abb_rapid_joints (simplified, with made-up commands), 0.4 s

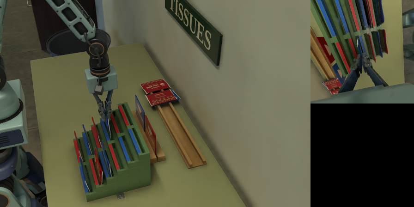R joints -4 15 -12 134 7 30 77, 362 -42 160, 0 0 -100, -100 1 0, 2. Torso joints 432. Base. Camera 218 -1031 971, 25 75 -61, 95 -32 -1
MoveAbsJ [-4.2,15.5,-12.4,134.4,6.6,30.4,77.2], v10, fine, tool0;
g_MoveTo 2.1;
Set_torso [431.5];
Set_base [0.0,0.0,0.0];

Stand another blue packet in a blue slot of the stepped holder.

MoveAbsJ [3.0,16.5,-9.5,136.6,15.6,25.7,67.9], v80, fine, tool0;
g_MoveTo 2.7;
Set_base [-0.2,-0.2,0.0];
